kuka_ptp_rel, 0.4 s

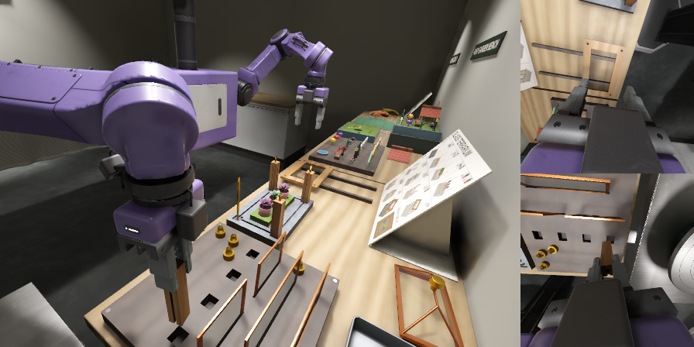R joints 133 73 49 98 -43 -109 40, 483 -425 130, 0 0 -100, 27 -96 0, 21. L joints 166 48 31 123 -22 -93 -16, 393 234 206, 0 0 -100, -100 -2 0, 67. Torso joints 747. Base. Camera 689 -560 392, -47 77 -43, 84 54 7

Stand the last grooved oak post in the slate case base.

R: PTP_REL {A1 1.63, A2 -3.43, A3 7.76, A4 11.28, A5 9.84, A6 -6.80, A7 -27.14}
R: GRIP(0.0)
